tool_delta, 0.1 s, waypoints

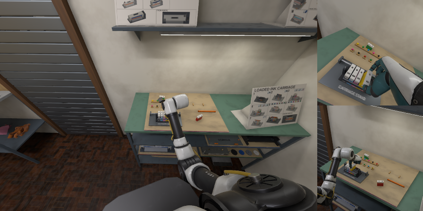R 70 555 517, -17 99 0, 3 0 100, 27, tips 15 17 124, 15 74 125, 6 45 63, -10 43 56, -22 42 51. Base. Camera 665, 0 69 72, 100 0 0

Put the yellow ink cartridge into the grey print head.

R500502502500500500485t501521495i502479495m500500500r500500500l500500500 B500500500
